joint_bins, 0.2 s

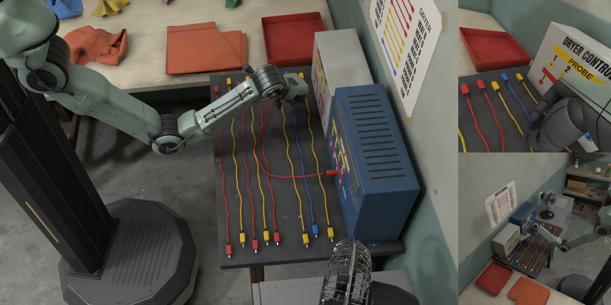R joints -17 30 95 26 -95 -16, 628 294 63, -16 13 -98, 69 73 -2, 8, tips 19 37 149, 21 76 150, 8 52 90, -13 48 80. Torso joints 592. Base. Camera 713 -761 1222, -16 58 -80, 98 17 -7

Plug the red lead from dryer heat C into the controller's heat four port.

122 121 133 132 137 160 18 128 128 128 128 128 128 128 128 128 128 128 128 128 128 128 128
